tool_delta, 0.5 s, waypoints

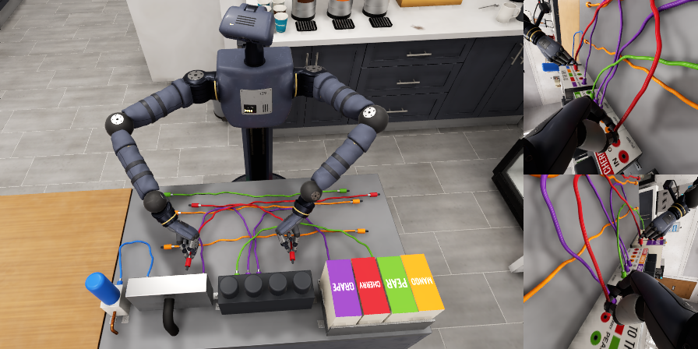R -278 1098 507, -6 75 -66, 99 14 7, 0, tips 15 45 122, 15 62 126, 6 45 62, -10 43 56, -22 42 51. L 83 1099 528, 19 73 -65, 98 -21 4, 0, tips 14 -37 125, 16 -55 126, 6 -45 62, -10 -44 56, -22 -42 50. Base. Camera 2052, -1 79 62, 100 2 0

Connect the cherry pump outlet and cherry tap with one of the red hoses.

R497508541488506511500t506535477i510452472m500500500r500499500l501499500 L496488541502507496500t503478491i505524489m500500501r500500500l501501501 B501500500
